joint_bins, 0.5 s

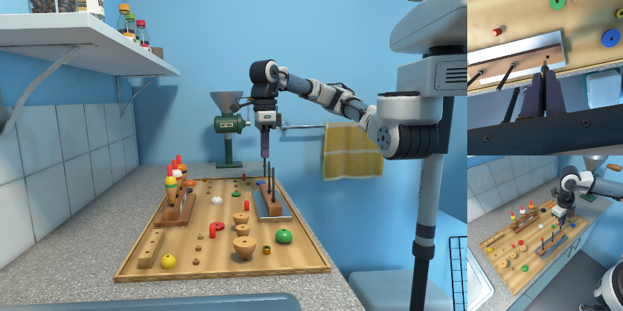R joints 75 102 -67 126 -66 101 -138, 584 -58 145, 1 0 -100, 23 -97 0, 5. Torso joints 626. Base. Camera 494 776 299, 21 -96 -19, -98 -21 -3

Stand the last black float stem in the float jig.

133 130 123 132 127 121 125 0 128 128 128 128
